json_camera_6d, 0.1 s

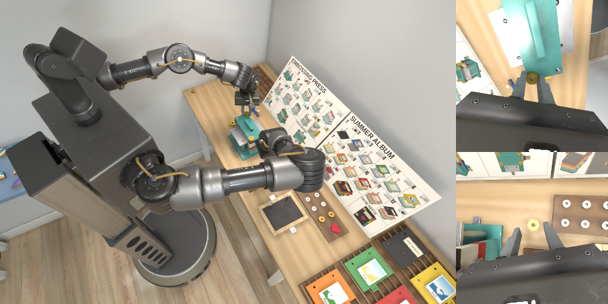R 234 23 1114, 41 19 89, 65 63 -44, 46. L 90 -190 1166, 4 54 84, -100 -3 6, 22. Base. Camera 1027, -4 -54 -84
{"right": {"position": [0.234, 0.023, 1.114], "rotation": [0.641, -0.756, -0.134, 0.647, 0.626, -0.436], "gripper": 0.046}, "left": {"position": [0.090, -0.190, 1.166], "rotation": [-0.058, 0.840, -0.539, -0.998, -0.029, 0.062], "gripper": 0.022}, "base": [0.000, 0.000, 0.000]}

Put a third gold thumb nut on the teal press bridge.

{"right": {"position": [0.234, 0.023, 1.114], "rotation": [0.642, -0.755, -0.133, 0.647, 0.626, -0.436], "gripper": 0.046}, "left": {"position": [0.090, -0.189, 1.166], "rotation": [-0.058, 0.840, -0.539, -0.998, -0.029, 0.062], "gripper": 0.037}, "base": [0.000, 0.000, 0.000]}
